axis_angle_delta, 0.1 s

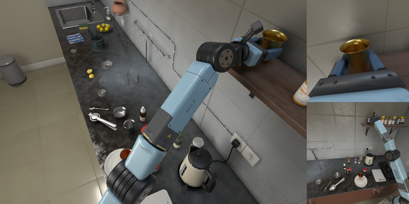R 1058 5 759, 96 -27 -11, -27 -96 0, 60. Camera 402 -161 1100, 46 49 -74, 75 -66 3

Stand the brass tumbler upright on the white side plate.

position: -1.2 0.3 1.0; gripper: 5.2
